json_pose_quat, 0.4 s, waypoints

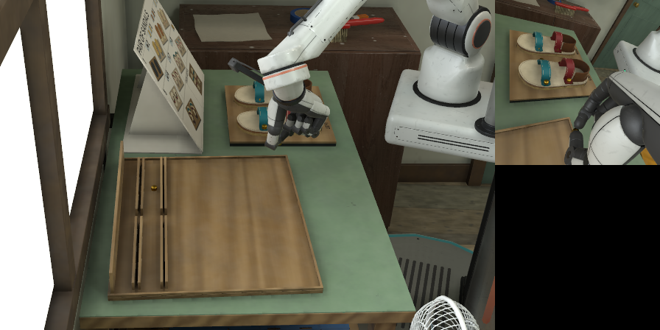R 398 385 80, 18 -3 -98, -29 -96 -2, 0, tips 25 52 155, 26 79 157, 9 64 90, -14 61 79, -32 59 72. Base. Camera 86 1765 923, 23 -81 -54, -96 -29 4
{"arm": {"position": [0.398, 0.385, 0.080], "rotation": [0.003, 0.985, -0.146, 0.094], "gripper": 0.000, "thumb": [0.025, 0.052, 0.155], "index": [0.026, 0.079, 0.157], "middle": [0.009, 0.064, 0.090], "ring": [-0.014, 0.061, 0.079], "little": [-0.032, 0.059, 0.072]}, "base": [0.000, 0.000, 0.000]}

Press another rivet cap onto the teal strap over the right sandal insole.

{"arm": {"position": [0.445, 0.279, 0.085], "rotation": [0.031, 0.924, -0.370, 0.090], "thumb": [0.026, 0.060, 0.151], "index": [0.027, 0.073, 0.153], "ring": [-0.014, 0.061, 0.080], "little": [-0.031, 0.059, 0.072]}}
